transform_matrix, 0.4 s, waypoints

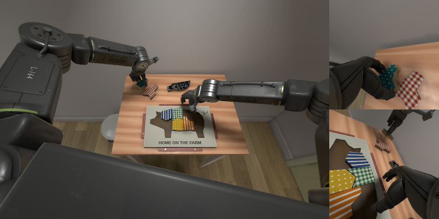R 482 -32 67, -8 -14 -99, 68 72 -15, 69, tips 12 -2 104, 20 80 105, 5 80 105, -8 34 55, -18 33 50. L 577 240 72, -16 -21 -96, -54 -80 27, 49, tips 13 -7 105, 20 -68 105, 5 -68 105, -8 -34 49, -18 -34 44. Base. Head 12 60. Camera 120 14 630, 49 10 -87, 21 -98 0
right matrix: -0.729 0.680 -0.078 0.482 0.683 0.717 -0.138 -0.032 -0.038 -0.155 -0.987 0.067; gripper: 0.069; thumb: 0.012 -0.002 0.104; index: 0.020 0.080 0.105; middle: 0.005 0.080 0.105; ring: -0.008 0.034 0.055; little: -0.018 0.033 0.050
left matrix: 0.825 -0.542 -0.161 0.577 -0.565 -0.797 -0.211 0.240 -0.013 0.265 -0.964 0.072; gripper: 0.049; thumb: 0.013 -0.007 0.105; index: 0.020 -0.068 0.105; middle: 0.005 -0.068 0.105; ring: -0.008 -0.034 0.049; little: -0.018 -0.034 0.044
base: 0.000 0.000 0.000
head: 0.210 1.046

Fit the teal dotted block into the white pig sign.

right matrix: -0.863 0.505 -0.034 0.538 0.499 0.838 -0.222 -0.116 -0.083 -0.208 -0.975 0.070; little: -0.017 0.033 0.050
left matrix: 0.345 -0.850 -0.398 0.573 -0.939 -0.313 -0.145 0.183 -0.001 0.423 -0.906 0.077; gripper: 0.034; thumb: 0.014 -0.023 0.103; index: 0.020 -0.060 0.104; middle: 0.005 -0.060 0.104; ring: -0.008 -0.035 0.047; little: -0.018 -0.035 0.043
